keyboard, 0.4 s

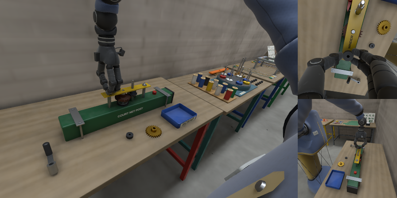R -144 290 550, 0 100 0, 73 0 -68, 21, tips 0 -23 177, 15 21 178, -15 21 177. Camera 472, 6 51 86, 99 -11 0

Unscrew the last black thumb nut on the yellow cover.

> d1 s1 q43 x15 thumb 0 0 -1 index 0 2 1 middle 0 1 1
